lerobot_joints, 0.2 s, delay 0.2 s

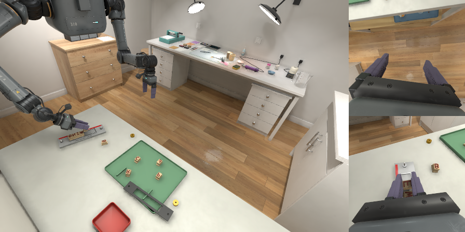R joints 53 62 -110 86 0 26 -147, 425 -276 867, 29 73 -61, 96 -23 17, 25. L joints 15 -6 -11 93 11 -104 80, 520 125 977, 8 -12 -99, -98 19 -10, 94. Torso joints 646. Base. Camera 1246 -522 1580, -47 62 -63, 74 66 10
{"right_j1.pos": 52.7, "right_j2.pos": 62.3, "right_j3.pos": -109.8, "right_j4.pos": 85.6, "right_j5.pos": 0.0, "right_j6.pos": 26.1, "right_j7.pos": -146.7, "right_grip.pos": 27, "left_j1.pos": 15.3, "left_j2.pos": -6.3, "left_j3.pos": -10.8, "left_j4.pos": 93.5, "left_j5.pos": 10.8, "left_j6.pos": -104.2, "left_j7.pos": 80.1, "left_grip.pos": 100, "t1.pos": 646.2, "forward.pos": 0.0, "left.pos": 0.0, "turn_left.pos": 0.0}

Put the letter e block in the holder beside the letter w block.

{"right_j1.pos": 51.9, "right_j2.pos": 61.0, "right_j3.pos": -109.7, "right_j4.pos": 83.2, "right_j5.pos": 0.4, "right_j6.pos": 28.0, "right_j7.pos": -146.5, "right_grip.pos": 24, "left_j1.pos": 15.3, "left_j2.pos": -6.3, "left_j3.pos": -10.8, "left_j4.pos": 93.5, "left_j5.pos": 10.8, "left_j6.pos": -104.3, "left_j7.pos": 80.1, "left_grip.pos": 100, "t1.pos": 646.1, "forward.pos": 0.2, "left.pos": 0.2, "turn_left.pos": 0.0}
